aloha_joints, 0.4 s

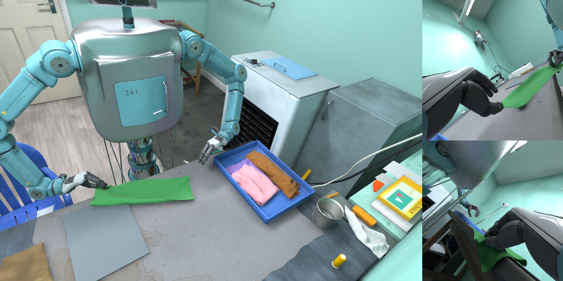R joints 3 57 -70 74 16 74 9, 212 -228 9, 36 77 -53, 23 48 85, 0, tips 16 40 125, 23 48 125, 4 48 125. L joints 7 61 -52 100 3 34 43, 329 169 79, 24 -69 -68, -45 54 -71, 25, tips 15 -27 124, 21 -66 125, 4 -67 125. Torso joints 377. Base. Camera 945 -253 814, -62 46 -64, 53 84 9
[0.115, 1.066, -0.913, 1.753, 0.052, 0.599, 0.754, 0.26, 0.015, -0.027, 0.124, 0.021, -0.066, 0.125, 0.004, -0.067, 0.125, 0.049, 0.991, -1.229, 1.285, 0.279, 1.289, 0.164, 0.00, 0.016, 0.040, 0.125, 0.023, 0.048, 0.125, 0.004, 0.048, 0.125, 0.377, 0.000, 0.000, 0.000]

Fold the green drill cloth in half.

[0.115, 1.066, -0.913, 1.753, 0.052, 0.599, 0.754, 0.26, 0.015, -0.027, 0.124, 0.021, -0.067, 0.125, 0.004, -0.067, 0.125, 0.049, 0.992, -1.229, 1.285, 0.279, 1.289, 0.165, 0.00, 0.018, 0.067, 0.113, 0.019, 0.032, 0.117, 0.005, 0.040, 0.121, 0.377, 0.000, 0.000, 0.000]
